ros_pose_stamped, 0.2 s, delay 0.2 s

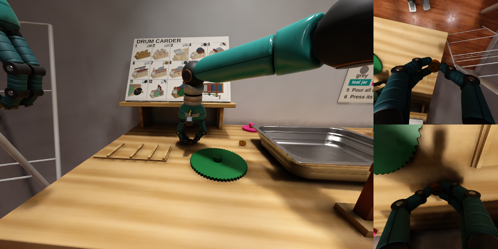R 653 -130 879, 22 -2 -98, 30 95 5, 13, tips 0 -16 145, 12 16 146, -12 14 146. L 459 208 1061, 2 -1 -100, 15 99 -1, 13, tips 0 15 145, 12 -15 146, -12 -15 146. Base. Head -12 17. Camera 199 -19 1083, 93 -20 -30, -21 -98 0
right_pose: {position: {x: 0.6528, y: -0.1300, z: 0.8788}, orientation: {x: 0.153, y: 0.982, z: 0.008, w: 0.111}}
right_gripper: {position: 0.0135}
right_thumb: {thumb_x: 0.0000, thumb_y: -0.0157, thumb_z: 0.1448}
right_index: {index_x: 0.0115, index_y: 0.0162, index_z: 0.1463}
right_middle: {middle_x: -0.0115, middle_y: 0.0135, middle_z: 0.1463}
left_pose: {position: {x: 0.4586, y: 0.2084, z: 1.0613}, orientation: {x: 0.074, y: 0.997, z: -0.006, w: 0.008}}
left_gripper: {position: 0.0128}
left_thumb: {thumb_x: 0.0000, thumb_y: 0.0148, thumb_z: 0.1448}
left_index: {index_x: 0.0115, index_y: -0.0153, index_z: 0.1457}
left_middle: {middle_x: -0.0115, middle_y: -0.0148, middle_z: 0.1463}
base: {forward: 0.0000, left: 0.0000, turn_left: 0.000}
head: {pan: -0.207, tilt: 0.300}

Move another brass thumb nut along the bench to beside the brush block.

right_pose: {position: {x: 0.6490, y: -0.1312, z: 0.9305}, orientation: {x: 0.153, y: 0.982, z: 0.008, w: 0.111}}
right_gripper: {position: 0.0000}
right_thumb: {thumb_x: 0.0000, thumb_y: -0.0007, thumb_z: 0.1389}
right_index: {index_x: 0.0115, index_y: 0.0043, index_z: 0.1424}
right_middle: {middle_x: -0.0115, middle_y: 0.0016, middle_z: 0.1424}
left_pose: {position: {x: 0.4587, y: 0.2084, z: 1.0615}, orientation: {x: 0.074, y: 0.997, z: -0.006, w: 0.008}}
left_gripper: {position: 0.0000}
left_thumb: {thumb_x: 0.0000, thumb_y: -0.0035, thumb_z: 0.1366}
left_index: {index_x: 0.0115, index_y: 0.0003, index_z: 0.1391}
left_middle: {middle_x: -0.0115, middle_y: 0.0008, middle_z: 0.1399}
base: {forward: -0.0001, left: -0.0001, turn_left: 0.000}
